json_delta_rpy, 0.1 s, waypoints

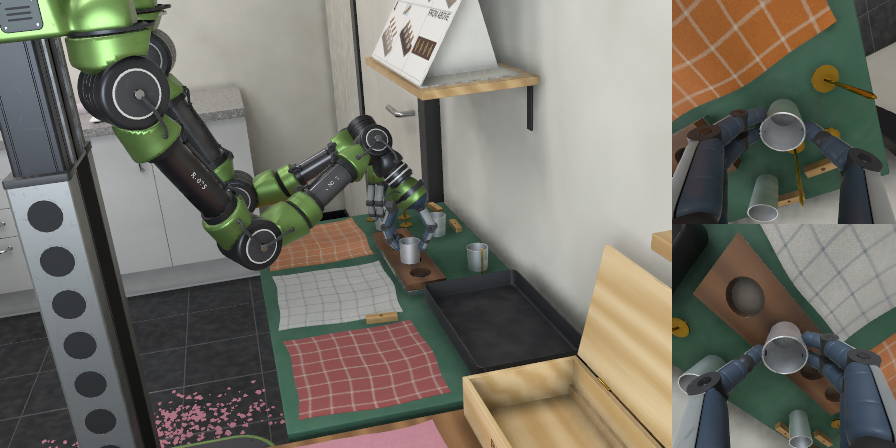R 593 -23 70, 1 0 -100, -82 58 -1, 38, tips 0 -28 145, 12 27 146, -12 27 146. L 593 258 46, 0 0 -100, 53 85 0, 39, tips 0 28 145, 12 -27 147, -12 -28 147. Base. Camera 260 -1405 695, 12 92 -37, 98 -16 -10

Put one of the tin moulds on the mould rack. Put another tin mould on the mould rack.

{"right": {"position": {"x": -1.2, "y": 0.0, "z": -9.7}, "rotation": {"roll": 0.0, "pitch": 0.1, "yaw": -0.3}, "grip": 0.19, "thumb": {"thumb_x": 0.0, "thumb_y": 8.0, "thumb_z": -1.7}, "index": {"index_x": 0.0, "index_y": -5.7, "index_z": -1.1}, "middle": {"middle_x": 0.0, "middle_y": -6.0, "middle_z": -1.9}}, "left": {"position": {"x": 0.2, "y": 0.2, "z": -0.1}, "grip": 0.19, "thumb": {"thumb_x": 0.0, "thumb_y": -7.2, "thumb_z": -1.6}, "index": {"index_x": 0.0, "index_y": 5.1, "index_z": -1.2}, "middle": {"middle_x": 0.0, "middle_y": 7.2, "middle_z": -1.3}}, "base": {"forward": -0.6, "left": 0.3, "turn_left": 0.0}}
